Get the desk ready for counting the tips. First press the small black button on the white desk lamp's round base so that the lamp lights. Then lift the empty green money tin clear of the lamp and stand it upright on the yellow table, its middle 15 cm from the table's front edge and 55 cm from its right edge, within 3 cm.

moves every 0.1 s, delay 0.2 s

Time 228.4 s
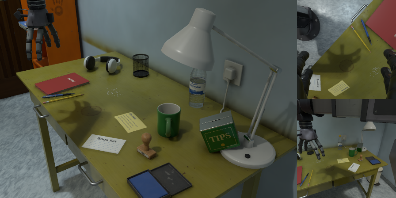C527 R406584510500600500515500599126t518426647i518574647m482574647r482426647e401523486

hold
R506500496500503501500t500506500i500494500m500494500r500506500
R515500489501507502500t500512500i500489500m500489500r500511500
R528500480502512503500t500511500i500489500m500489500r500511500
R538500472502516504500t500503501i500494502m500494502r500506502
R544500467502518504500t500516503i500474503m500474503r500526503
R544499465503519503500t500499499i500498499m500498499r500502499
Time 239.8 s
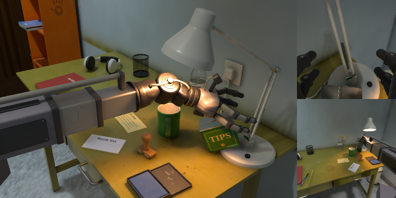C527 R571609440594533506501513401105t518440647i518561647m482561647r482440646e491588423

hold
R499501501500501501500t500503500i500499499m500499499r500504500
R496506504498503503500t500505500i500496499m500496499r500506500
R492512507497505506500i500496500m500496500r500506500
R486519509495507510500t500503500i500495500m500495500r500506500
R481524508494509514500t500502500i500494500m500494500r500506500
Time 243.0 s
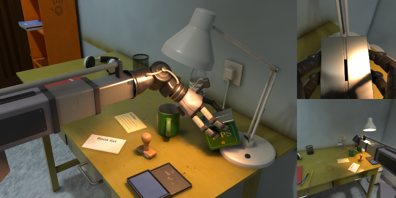C527 R557620444580558484483497402064t518458646i518538646m482538646r482458646e488583439

R500472500e499477500
R500476500e501477500
R500482500e502479499
hold
hold
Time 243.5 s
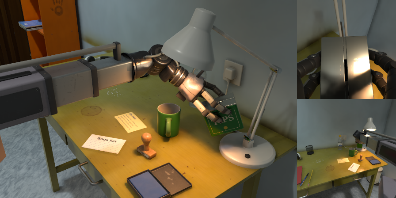C527 R557607444580558484483497402064t518458646i518538646m482538646r482458646e488570439

hold
hold
hold
R499499512501499500500
R498499525502499499500
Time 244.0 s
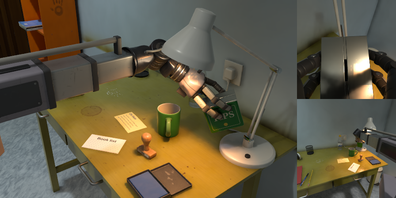C527 R557606444580558484483497402064t518458646i518538646m482538646r482458646e488570439

R495499540502498499500
R491499549502498499500
R485499553502498499500
R480499553502498500500
R474500548
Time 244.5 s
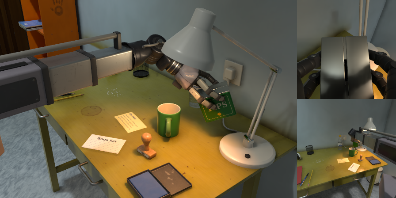C527 R552605467581558489486501401064t518458646i518538646m482538646r482458646e485570455

R469500544
R462501541500500501500
R459502535500501501500
R454502530500501502500
R450503525499501503500
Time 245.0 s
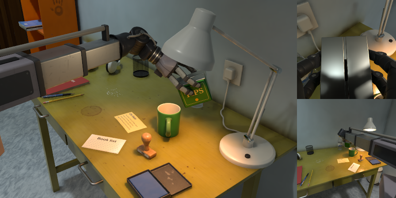C527 R534606488580559489485501401064t518458646i518538646m482538646r482458646e471570474

R448505518499501504500
R448507513499501504500
R447508510499501505500
R446509507499501506500
R447510503500500507500
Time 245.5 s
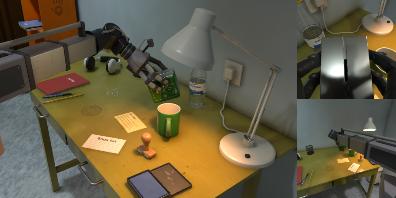C527 R509609496576563486484498401064t518458646i518538646m482538646r482458646e450570482

R448512501500500508500
R447514499500500510500
R448514498500499510500
R447515497501499511500
R449515497502499512500
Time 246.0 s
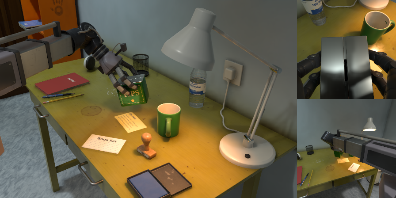C527 R479615496565575487485495401064t518458646i518538646m482538646r482458646e431569481

R455514498502498511500
R461512498501498510500
R471509498501498508500
R479507499501499506500
R489504499
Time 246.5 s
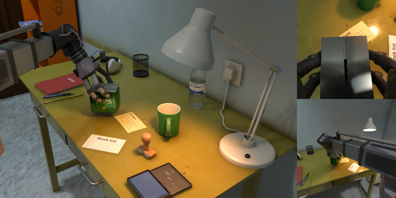C527 R458622494552585490489495401064t518458646i518538646m482538646r482458646e418569477

hold
R500501500500500501500
R500500500
hold
hold
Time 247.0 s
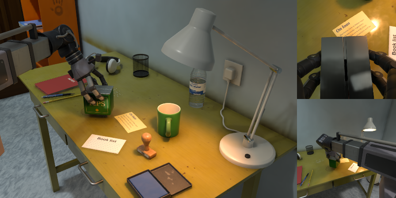C527 R456623494550586490489495401064t518458646i518538646m482538646r482458646e417570477

R500504500e499505500
R500511500e499512500
R500516500e499517500
R499514500e499515500
Re500508499
hold
